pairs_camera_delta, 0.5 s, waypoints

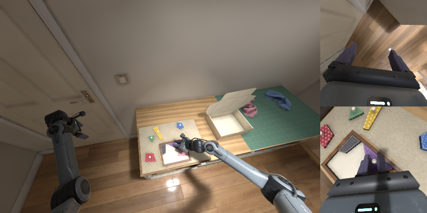R 123 291 836, -57 20 80, 48 -70 52, 23. L -521 168 721, 1 51 86, 63 66 -40, 94. Camera 898, 0 -60 -80

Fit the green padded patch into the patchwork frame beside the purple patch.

R: position x=-11 y=-18 z=-25 rotation rx=+0.1 ry=+1.7 rz=+2.0 grip=+23 | L: position x=+0 y=+0 z=+0
